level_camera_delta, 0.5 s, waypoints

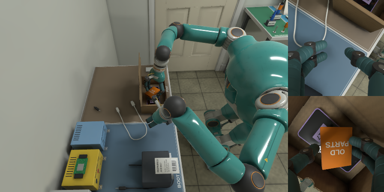R 16 710 643, -20 97 -11, -69 -6 72, 54, tips 0 -38 146, 12 30 145, -12 36 147. L 27 663 429, -22 90 38, 87 0 50, 30, tips 0 24 145, 12 -23 147, -12 -23 147. Base. Camera 763, -3 76 65, 100 5 0

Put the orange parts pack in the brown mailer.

R500503500500500499514t500495500i500513501m500505500 L500500500500500500501t500500500i500500500m500500500 B500500500
